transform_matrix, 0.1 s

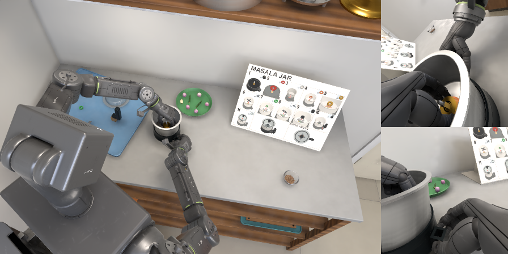R 524 131 24, 18 68 -71, 97 -25 0, 16, tips 12 23 104, 20 52 106, 5 52 105, -8 36 47, -18 35 43. L 542 207 53, 0 2 -100, -42 91 2, 24, tips 16 -21 105, 20 -59 106, 5 -58 105, -8 -34 48, -18 -34 43. Base. Camera 43 -269 1082, 45 31 -83, 62 -78 5
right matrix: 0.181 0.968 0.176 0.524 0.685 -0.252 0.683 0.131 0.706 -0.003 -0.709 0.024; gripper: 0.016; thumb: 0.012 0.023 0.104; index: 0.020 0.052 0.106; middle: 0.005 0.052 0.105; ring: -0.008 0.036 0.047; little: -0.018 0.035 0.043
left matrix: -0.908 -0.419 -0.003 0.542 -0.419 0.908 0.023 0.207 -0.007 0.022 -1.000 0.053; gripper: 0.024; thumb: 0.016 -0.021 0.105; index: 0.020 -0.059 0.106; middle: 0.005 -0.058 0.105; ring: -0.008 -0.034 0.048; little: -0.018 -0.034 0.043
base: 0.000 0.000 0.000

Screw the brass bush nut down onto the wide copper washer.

right matrix: 0.181 0.968 0.176 0.525 0.686 -0.252 0.683 0.131 0.705 -0.003 -0.709 0.024; gripper: 0.001; thumb: 0.015 0.042 0.098; index: 0.019 0.043 0.102; middle: 0.005 0.043 0.102; ring: -0.008 0.037 0.047
left matrix: -0.988 0.153 0.000 0.542 0.153 0.988 0.002 0.206 0.001 0.002 -1.000 0.053; gripper: 0.010; thumb: 0.014 -0.042 0.098; index: 0.018 -0.044 0.102; middle: 0.005 -0.048 0.101; ring: -0.008 -0.035 0.047; little: -0.018 -0.035 0.042
